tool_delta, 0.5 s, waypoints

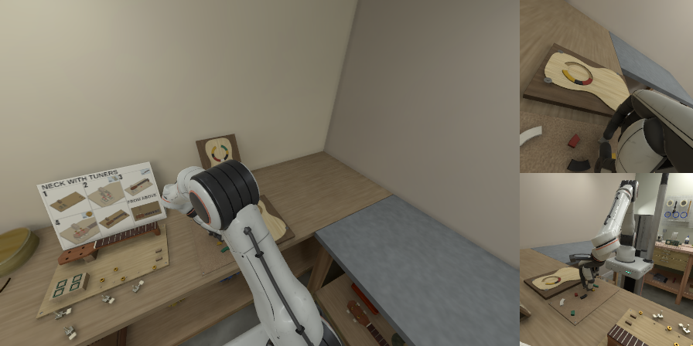R -168 702 504, 1 100 0, 100 -1 1, 0, tips 24 51 155, 26 80 157, 9 62 93, -14 58 83, -30 58 76. Base. Camera 725, 0 58 82, 100 0 0

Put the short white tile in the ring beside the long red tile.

R519528483499497457501t501509496i502491496m500502495r499502497l500501497 B500500500
